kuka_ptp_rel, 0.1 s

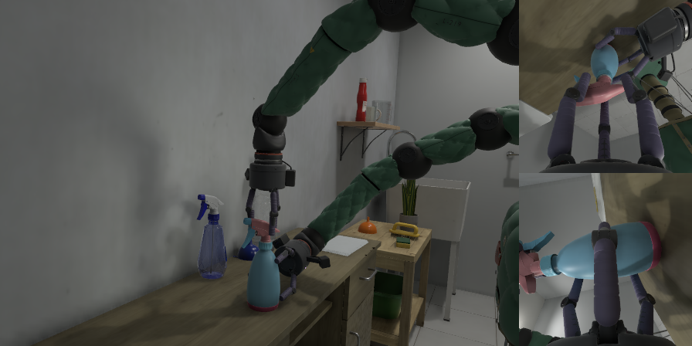R joints 3 97 9 36 70 70 -74, 628 152 66, 0 99 -14, 42 -13 -90, 91. L joints -1 52 7 74 -26 50 -167, 642 155 186, 0 -1 -100, -11 -99 1, 53. Torso joints 296. Camera 219 910 395, 51 -86 -10, -86 -51 4

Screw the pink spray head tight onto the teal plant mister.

R: GRIP(76.9)
L: PTP_REL {A1 -0.25, A2 -0.72, A3 -0.21, A4 0.27, A5 0.27, A6 0.67, A7 -0.15}
